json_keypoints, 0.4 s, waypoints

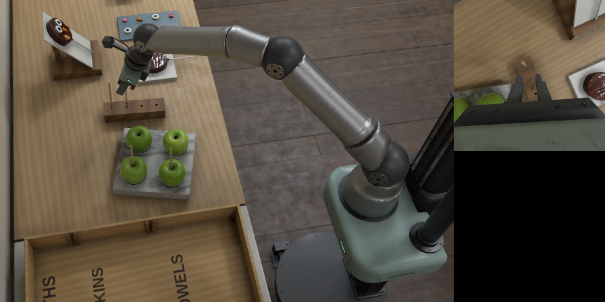R 655 -422 129, 36 -14 -92, -34 -94 0, 24. Camera 653 666 1389, -16 -54 -83, -98 21 6
{"arm": {"points": [611.2, -405.2, 239.6, 662.4, -401.1, 129.0, 647.6, -442.1, 129.2]}}

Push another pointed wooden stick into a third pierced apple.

{"arm": {"points": [611.4, -405.0, 216.0, 662.6, -401.1, 105.3, 647.7, -442.1, 105.6]}}
